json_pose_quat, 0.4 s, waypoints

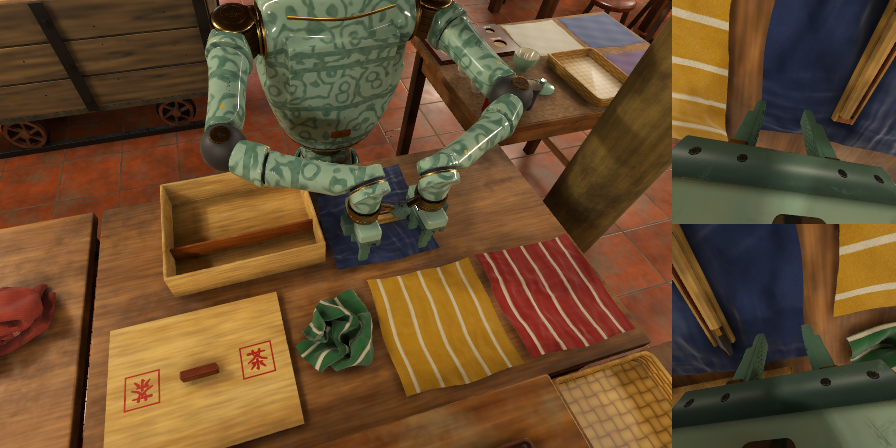R 530 -68 44, 1 0 -100, 100 -1 1, 45. L 532 81 43, 0 -1 -100, -100 0 0, 46. Base. Camera 1003 -285 813, -57 19 -80, 28 96 3
{"right": {"position": [0.530, -0.068, 0.044], "rotation": [0.005, 0.709, 0.705, 0.003], "gripper": 0.045}, "left": {"position": [0.532, 0.081, 0.043], "rotation": [0.002, 0.706, -0.709, 0.002], "gripper": 0.046}, "base": [0.000, 0.000, 0.000]}

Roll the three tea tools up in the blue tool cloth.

{"right": {"position": [0.529, -0.067, 0.014], "rotation": [0.005, 0.713, 0.701, 0.003]}, "left": {"position": [0.534, 0.082, 0.013], "rotation": [-0.001, 0.706, -0.709, 0.004]}}
